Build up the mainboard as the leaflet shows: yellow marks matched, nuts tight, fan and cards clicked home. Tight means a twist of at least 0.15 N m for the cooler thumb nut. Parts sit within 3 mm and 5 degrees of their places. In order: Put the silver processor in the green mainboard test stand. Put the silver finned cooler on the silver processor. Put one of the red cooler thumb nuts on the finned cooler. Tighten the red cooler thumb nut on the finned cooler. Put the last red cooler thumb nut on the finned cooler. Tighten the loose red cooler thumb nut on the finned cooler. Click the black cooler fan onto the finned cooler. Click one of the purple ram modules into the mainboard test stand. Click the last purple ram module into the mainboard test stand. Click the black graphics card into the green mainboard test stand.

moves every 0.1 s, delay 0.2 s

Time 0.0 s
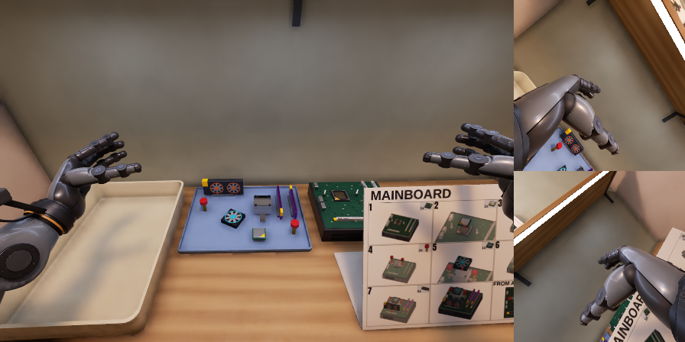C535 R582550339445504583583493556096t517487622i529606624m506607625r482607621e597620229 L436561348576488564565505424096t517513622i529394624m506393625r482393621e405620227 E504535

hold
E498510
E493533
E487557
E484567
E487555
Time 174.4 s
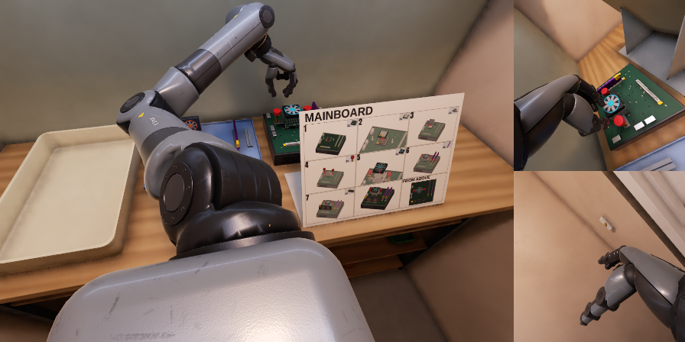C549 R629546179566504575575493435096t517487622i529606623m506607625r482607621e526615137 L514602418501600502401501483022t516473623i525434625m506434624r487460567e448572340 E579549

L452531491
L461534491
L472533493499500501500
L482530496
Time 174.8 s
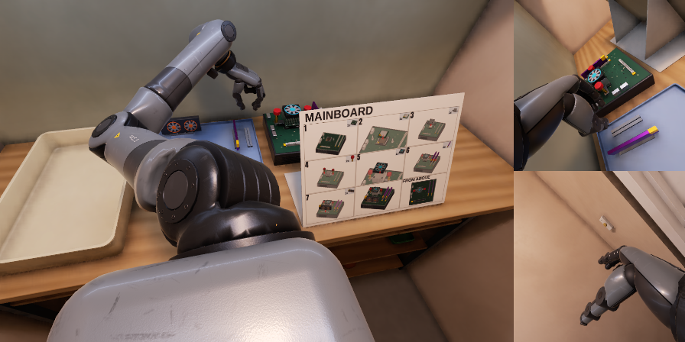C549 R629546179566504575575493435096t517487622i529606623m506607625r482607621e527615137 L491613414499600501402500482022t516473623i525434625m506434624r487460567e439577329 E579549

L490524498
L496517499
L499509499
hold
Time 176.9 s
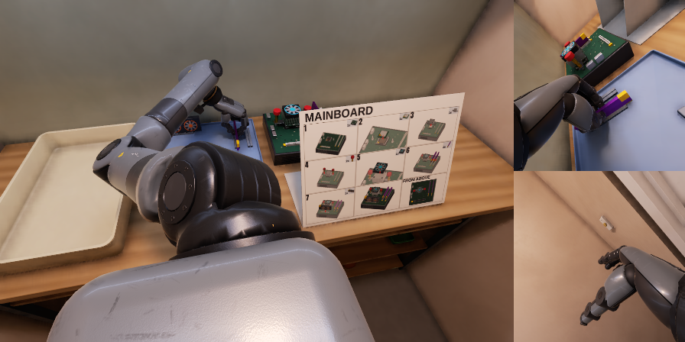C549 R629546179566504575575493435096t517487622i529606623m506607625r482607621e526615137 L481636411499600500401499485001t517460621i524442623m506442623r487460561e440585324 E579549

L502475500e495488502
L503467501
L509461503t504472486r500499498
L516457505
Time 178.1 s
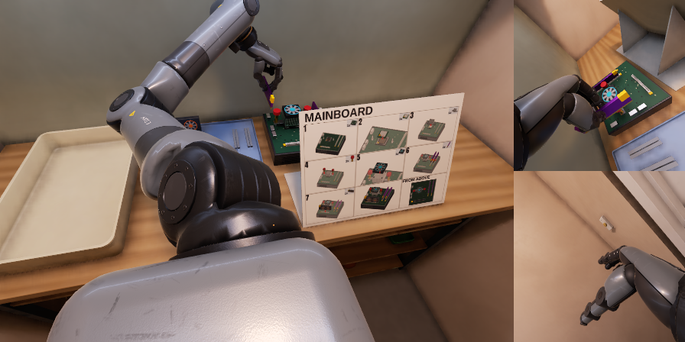C549 R629546179566504575575493435096t517487622i529606623m506607625r482607621e526615137 L513596419499600500401499484001t517460621i524442624m506443623r486457556e450568342 E579549

L557501505e528488518
L556507504
L555514502
L552522501
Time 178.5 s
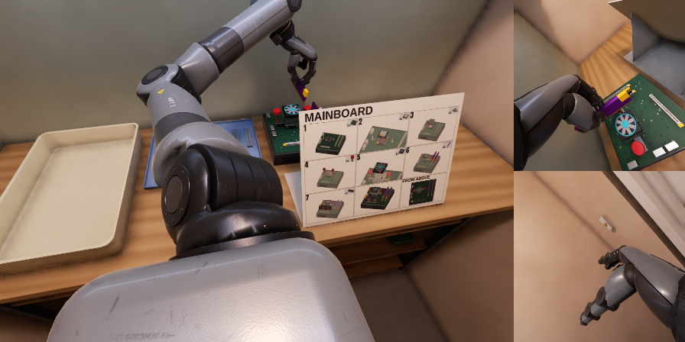C549 R629546179566504575575493435096t517487622i529606623m506607625r482607621e526615137 L535595422499600500401499484001t517460621i524442624m506443623r486457556e459563349 E579549

L543529500
L534534499
L523535499
L513532499e509510501
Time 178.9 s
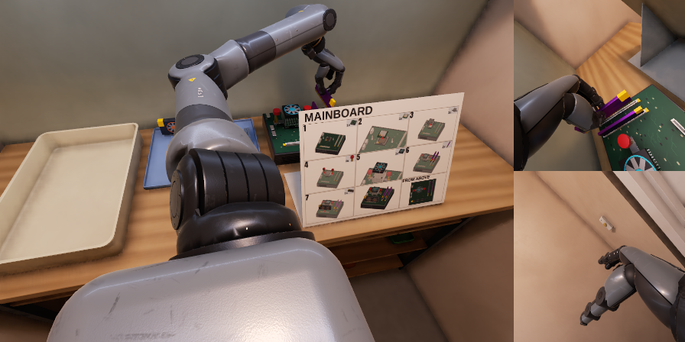C549 R629546179566504575575493435096t517487622i529606623m506607625r482607621e526615137 L555605422498600500401498484001t517460621i524442624m506443623r486457556e472561354 E579549

L506525499e504507500
L502517499
L500509499
Lt504473486i499517492
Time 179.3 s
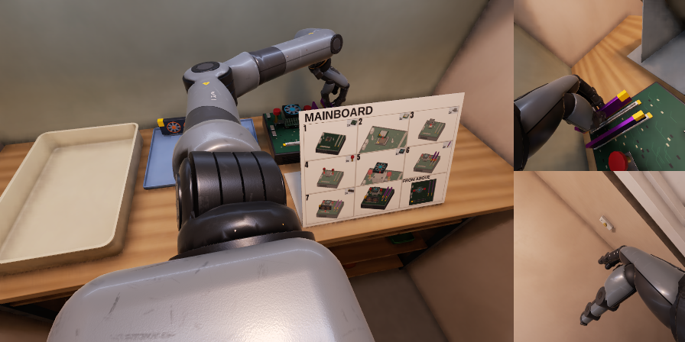C549 R629546179566504575575493435096t517487622i529606623m506607625r482607621e526614137 L561617422499600500401499484001t517460621i524442624m506443623r486457556e477564355 E579549

hold
L500500500
L500501500500501499500
L499504499501502493500
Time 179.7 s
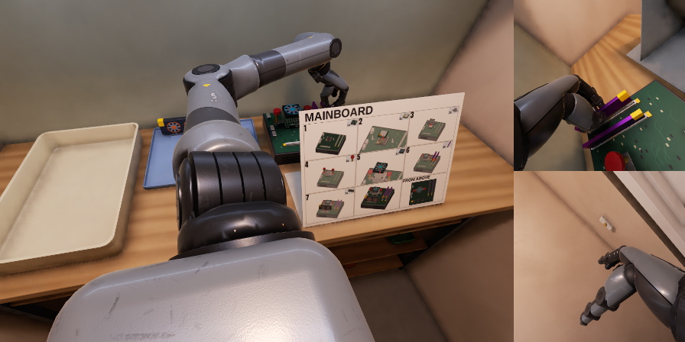C549 R629545179566504575575493435096t517487622i529606623m506607625r482607621e527615137 L561619422499600500401499484001t517460621i524443624m506443623r486457556e477565355 E579549

L498507499502502488500
L497507500502502491500
L498504500
L501502500
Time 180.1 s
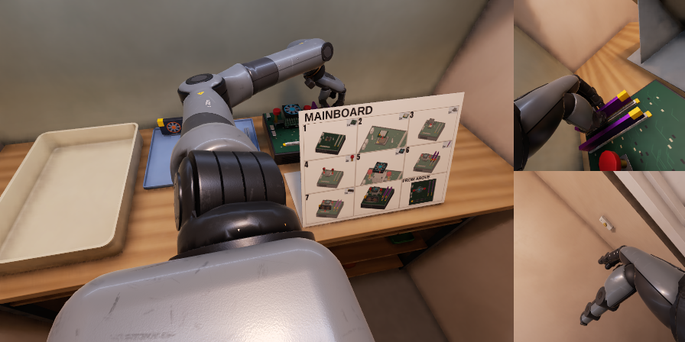C549 R629545179566504575575493435096t517487622i529606623m506607625r482607621e527615137 L561621422511599502402511487001t517460621i524442624m506443623r486457556e474570353 E579549

L502502500
hold
L499501501
L498501500
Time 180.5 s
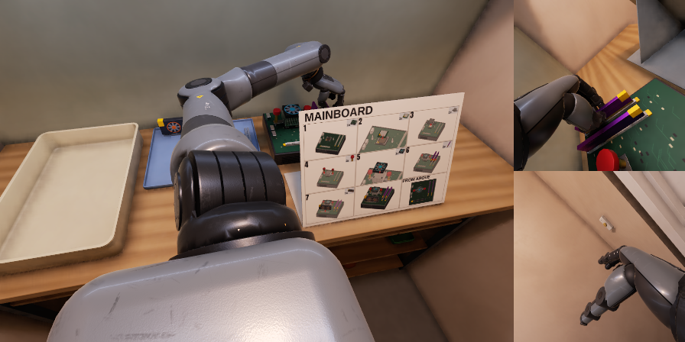C549 R629546179566504575575493435096t517487622i529606623m506607625r482607621e526615137 L561622422512599503402512487000t517460621i524443624m506443623r486457556e474571353 E579549

L498501499
L500501499
L501500499
L502500500
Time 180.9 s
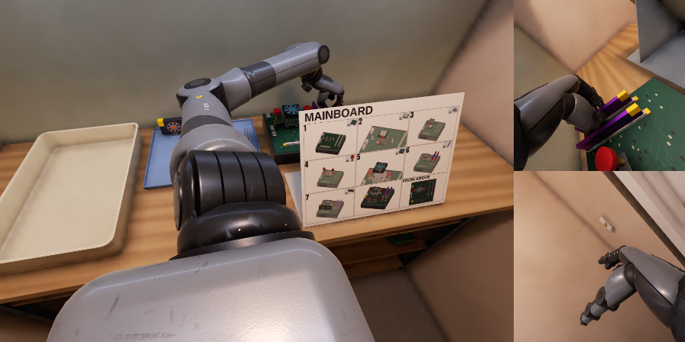C549 R629546179566504575575493435096t517487622i529606623m506607625r482607621e526615137 L560622422512599503402512487001t517460621i524442624m506443623r486457556e473571353 E579549

L502500501
hold
L499500500
L499501500
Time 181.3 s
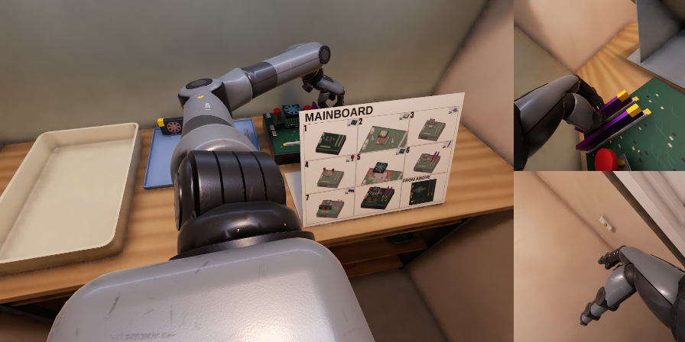C549 R629545179566504575575493435096t517487622i529606623m506607625r482607621e527615137 L561622422511599503402512487001t517460621i524443624m506443623r486457556e474571353 E579549

hold
L500501500
hold
hold
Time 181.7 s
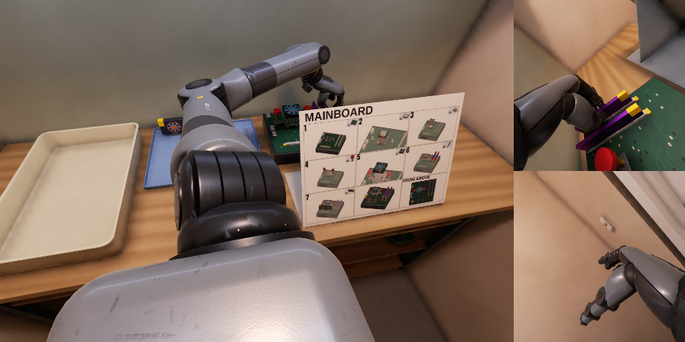C549 R629545179566504575575493435096t517487622i529606623m506607625r482607621e527615137 L561622422512599503402512487000t517460621i524442624m506443623r486457556e474571353 E579549

hold
Lt505474487m500515492
L500502500
L500505500
L500507500
L500509500
L500511500
L500513500
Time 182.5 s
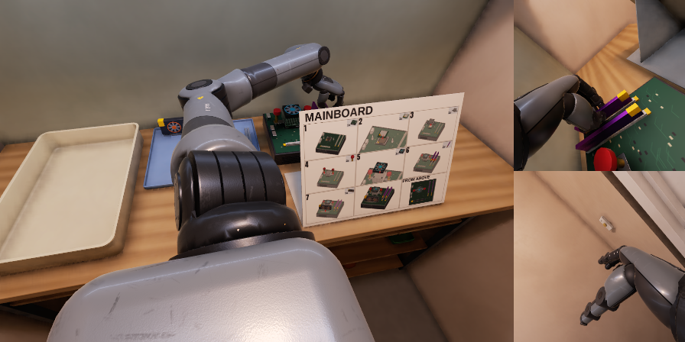C549 R629546180566504575575493435096t517487622i529606623m506607625r482607621e527615137 L561623423512599503402512487000t517460621i524443624m506443623r486457556e474572353 E579549

L499515500
L499517500t504472486i499516494m500514493
L500518500
L500520500
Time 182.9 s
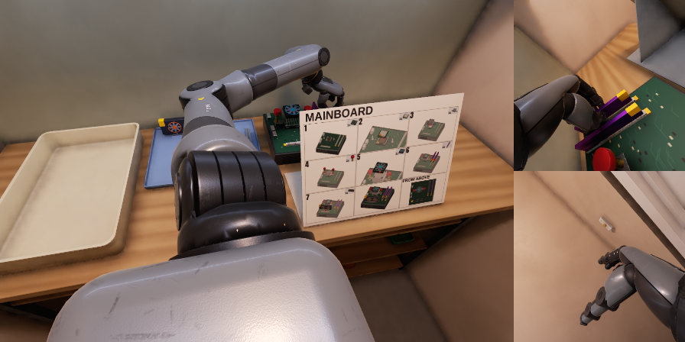C549 R629546180566504575575493435096t517487622i529606623m506607625r482607621e527615138 L562623423513599504402513487000t517459621i524443624m506443623r486457556e475572354 E579549

L500523500
L502504504499500500500
hold
L503505503
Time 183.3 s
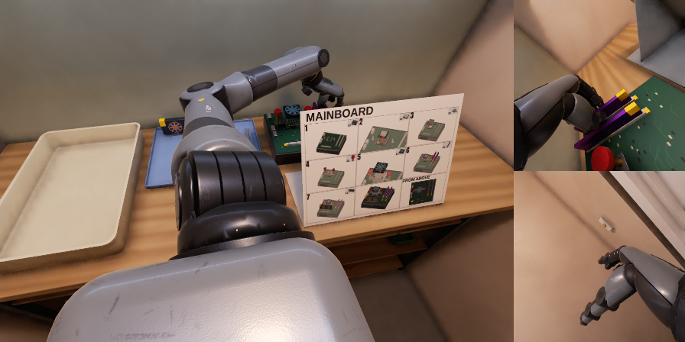C549 R629546180566504575575493435096t517487622i529606623m506607625r482607621e527615139 L562623423513599504402514487000t517459621i524442624m506443623r486457556e475573354 E579549

hold
hold
hold
L501502502
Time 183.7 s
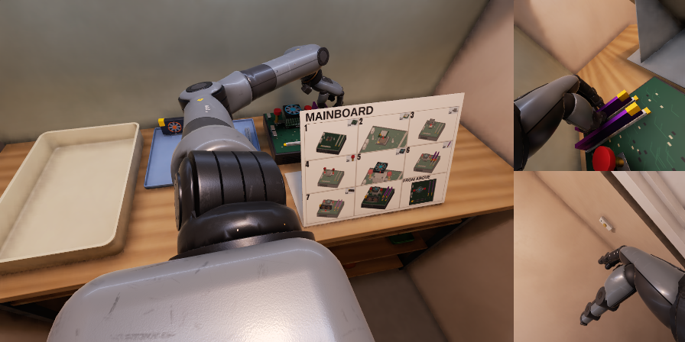C549 R629545180566504575575493435096t517487622i529606623m506607625r482607621e527615138 L561623423513599503402514487000t517460621i524443624m506443623r486457556e475573353 E579549

hold
hold
hold
L501501501
hold
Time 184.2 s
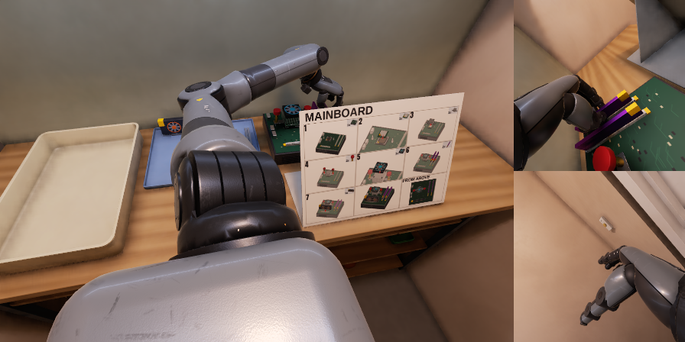C549 R629545180566504575575493435096t517487622i529606623m506607625r482607621e527615137 L561623422513599503402513487001t517460621i524443624m506443623r486457556e474573353 E579549

hold
hold
hold
L500500501
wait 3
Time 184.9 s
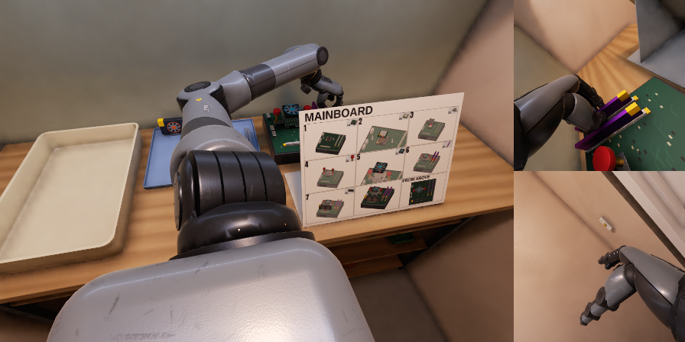C549 R629545179566504575575493435096t517487622i529606623m506607625r482607621e527615137 L561623422513599503402513487001t517460621i524443624m506443624r486457556e473572353 E579549

L502503502500499500500t503481492i499511496m500510495
L503505503500498500500t501495498i500503499m500502499
L502505503500499501500t500501500i500499500m500499500
Li500498500m500498500
L501505503500501502500t499501500i500498500m500498500
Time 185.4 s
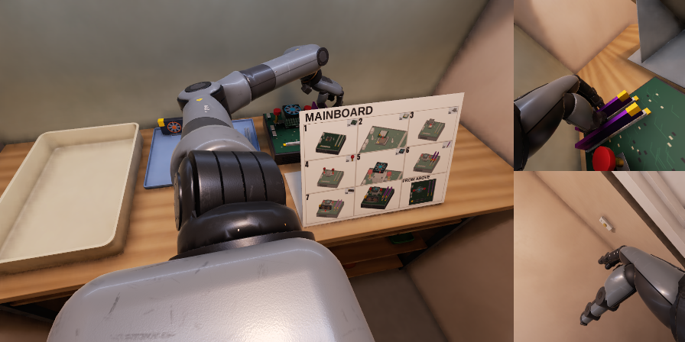C549 R629545180566504575575493435096t517487622i529606623m506607625r482607621e527615138 L561623423513599503402514486002t517461622i524443624m506443624r486457556e474573353 E579549

L501501501t500501500i500497500m500497500
R500500500 L501494500m500498500
R500500500 L500485500t499502499i500497500m500498500
L494475499t499510500i501492500m500492500r500502504
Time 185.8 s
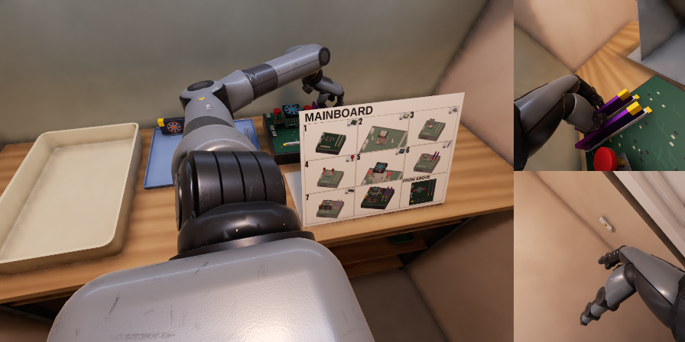C549 R629546180566504575575493435096t517487622i529606623m506607625r482607621e527615137 L561623423511599503402511487007t518464622i525440624m506440624r486457556e475572353 E579549

L484470497t499512501m500492501r500501505
L471469495499499500500t500509502r500501505
R499500500 L460472494498497499500i500498500r500501506
L449477494496494497500i500499500m500499500
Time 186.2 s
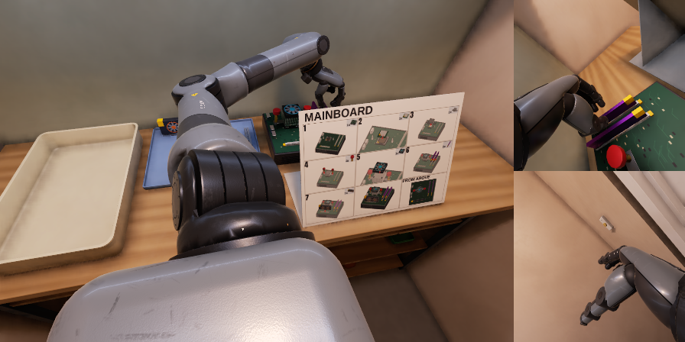C549 R629546179566504575575493435096t517487622i529606623m506607625r482607621e526615137 L556612422511599503402512486025t516474623i525432624m506432624r487458560e467568352 E579549

L441482494495490495500r500501504e457506476
R500500500 L437487493493486493500e456509470
L436490492491483492500e459511466
L436494493490481491500e466518464
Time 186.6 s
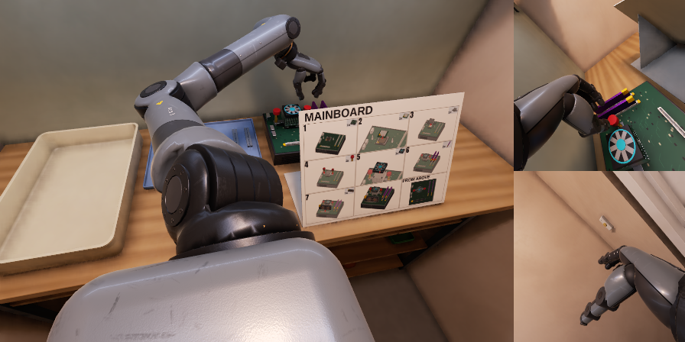C549 R629546179566504575575493435096t517487622i529606623m506607625r482607621e526615137 L537604419516599500404515477028t517476624i526431624m506431624r487460566e454569344 E579549

L436498494490480491500e475527462
L435502494489479490500e481529462
L435504494489478489500e487528463
L435506494489478489500e489522464
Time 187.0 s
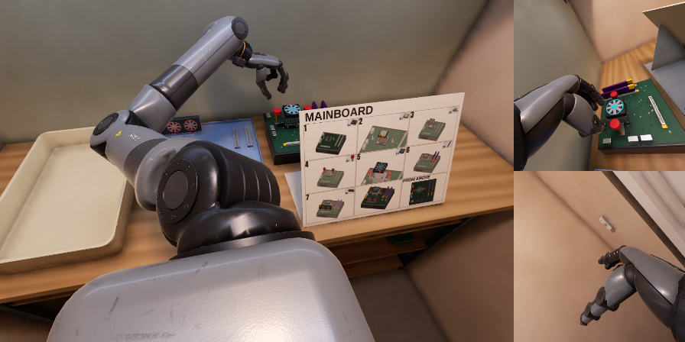C549 R629546180566504575575493435096t517487622i529606623m506607625r482607621e527615137 L510600416530595494417523449028t517476624i526431624m506431624r487460567e439577329 E579549

L436507494488478489500e488512467
L436508495488477489500e495517471
L436510495489477489500e500518474
L437513496489477488500
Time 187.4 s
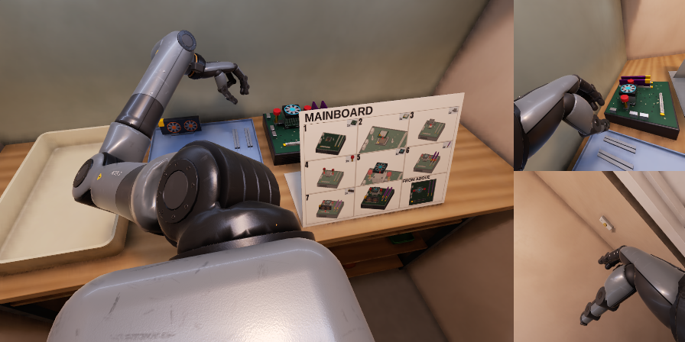C549 R629546180566504575575493435096t517487622i529606623m506607625r482607621e527615137 L479602413550586493447524418028t517476624i526431624m506431624r487460567e433589310 E579549

L437514497489477488500
L438515498489477489500
L439516500489478490500
L444518502491480491500
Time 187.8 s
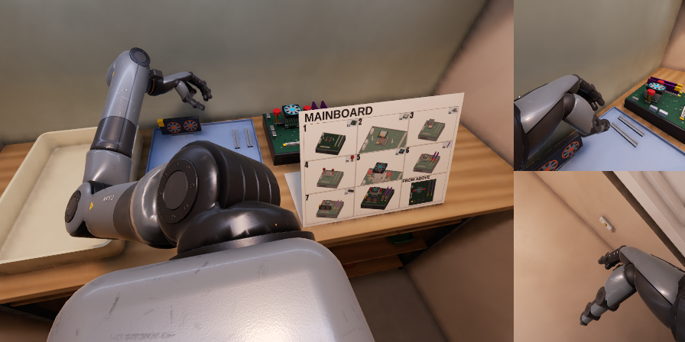C549 R629546180566504575575493435096t517487622i529606623m506607625r482607621e526615137 L455606412565576499478517404028t517476624i526431624m506431624r487460567e432592303 E579549

L450519505492483493500
L460519508494488495500
L471518510497493497500
L483515510499497499500
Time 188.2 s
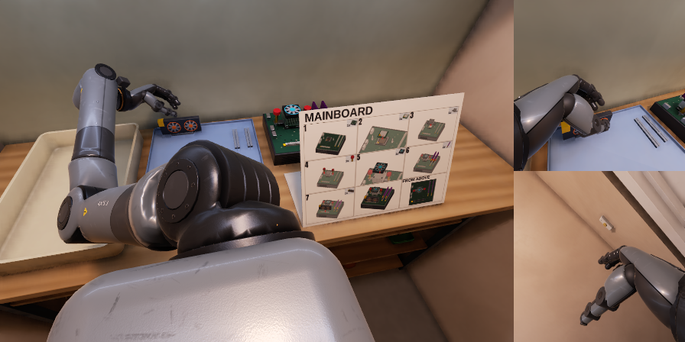C549 R629546179566504575575493435096t517487622i529606623m506607625r482607621e526615137 L430614413574567509510503401028t517476624i526431624m506431624r487460567e431591302 E579549

L491511509
L497506506
hold
L500500500
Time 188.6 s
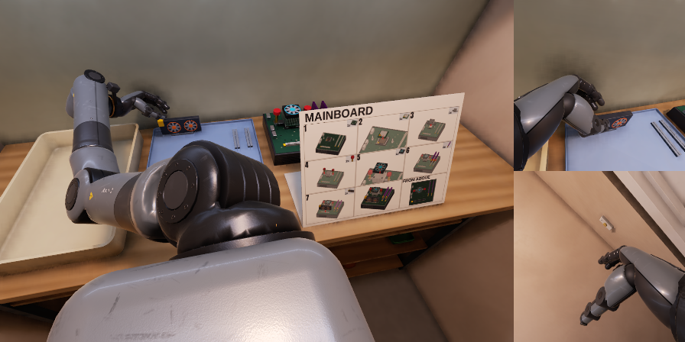C549 R629546179566504575575493435096t517487622i529606623m506607625r482607621e526615137 L421620417576564512516500401028t517476624i526431624m506431624r487460567e433588310 E579549

hold
hold
L500504501500499500500
L499509502
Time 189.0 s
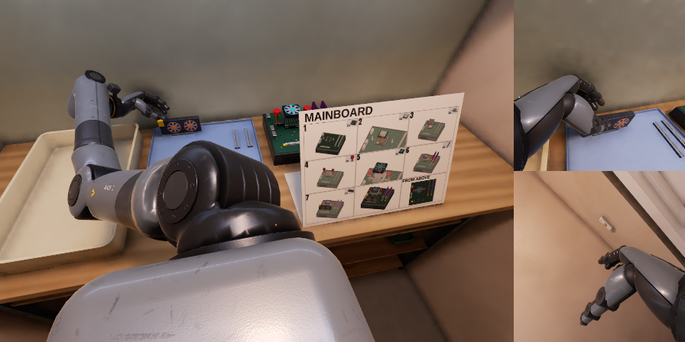C549 R629546179566504575575493435096t517487622i529606623m506607625r482607621e526615137 L421621417575565512516500401028t517476624i526431624m506431624r487460567e433588310 E579549

L499513502
L499516502499500500500t500498500i500502500m500502500
L499516501t500495499i500501500
L500514500t500498500
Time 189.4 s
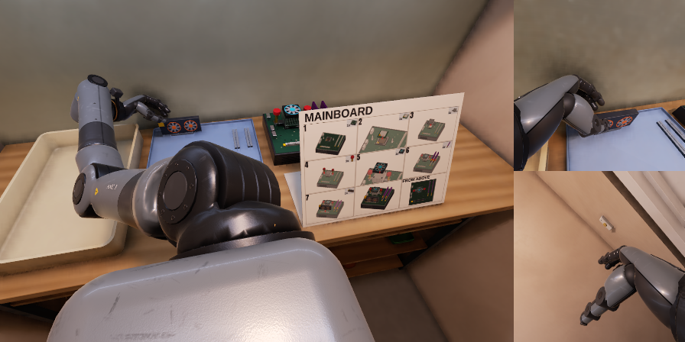C549 R629546180566504575575493435096t517487622i529606623m506607625r482607621e526615137 L421625418575565513517500401028t517476624i526431624m506431624r487460567e434588312 E579549

L500509499i500501500
L500506499t500499500i500502500m500502500
L500503500t500496500i500504500m500505500
Li500504500
